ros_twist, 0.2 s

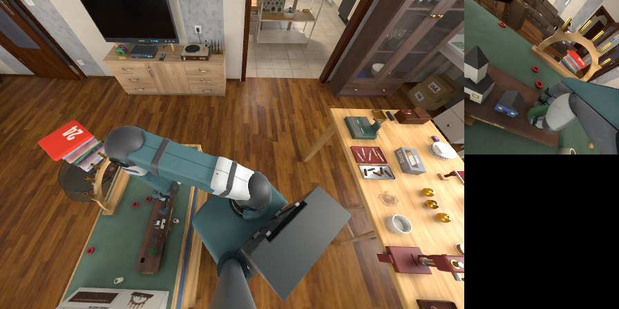R 397 289 828, -7 1 -100, 82 57 -5, 16, tips 15 31 124, 23 61 125, 6 63 125. Base. Camera -9 131 1711, 38 -31 -87, -63 -77 0

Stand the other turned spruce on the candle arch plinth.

twist: {linear: {x: -0.001, y: -0.002, z: -0.002}, angular: {x: 0.00, y: 0.00, z: 0.00}}
gripper: {position: 0.002}
thumb: {thumb_x: -0.005, thumb_y: -0.034, thumb_z: 0.009}
index: {index_x: 0.003, index_y: 0.011, index_z: 0.003}
middle: {middle_x: 0.001, middle_y: 0.014, middle_z: 0.008}
cmd_vel: {linear: {x: 0.000, y: 0.000}, angular: {z: 0.00}}
